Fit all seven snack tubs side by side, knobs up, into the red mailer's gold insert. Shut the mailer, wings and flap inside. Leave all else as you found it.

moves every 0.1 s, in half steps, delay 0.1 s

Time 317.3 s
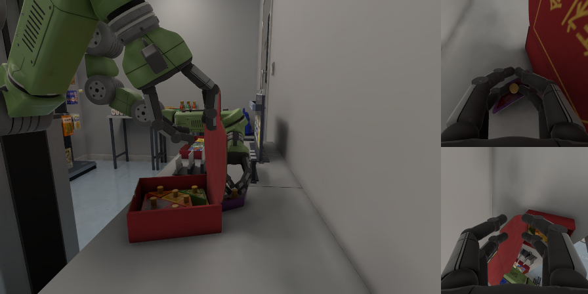C513 R489514346544585530415550483024t518480646i518520647m482520647r482480646e407507356 L509566409498565424400500503000t518507646i518493647m482485647r482514647e434518464

L533466522500462500500t500499499i500503499m500507498r500493498
L547476531500452500500m500506498r500494498
L556486538500448498500
L559502539500446498500
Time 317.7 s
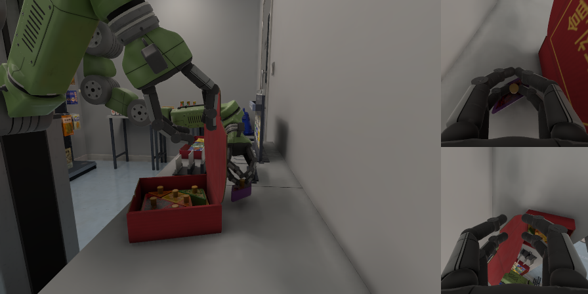C513 R489514346544585530415550483024t518480646i518520647m482520647r482480646e407507356 L516560413516566426402500479000t518507646i518494646m482486647r482513647e429518465

L558516537500448500500
L547526529500456500500
L526534517500470498500
L507530507500484498500
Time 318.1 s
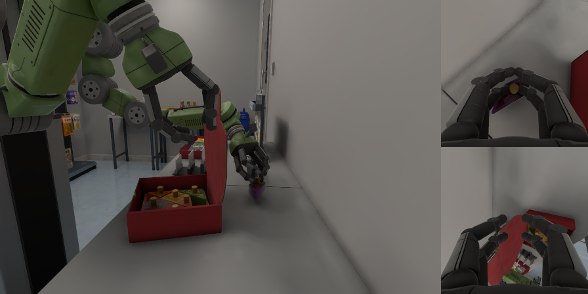C513 R489514346544585530415550483024t518480646i518520647m482520647r482480646e407507356 L529562421540565436416499446000t518507646i518494646m482486647r482513647e427521466

hold
hold
hold
hold
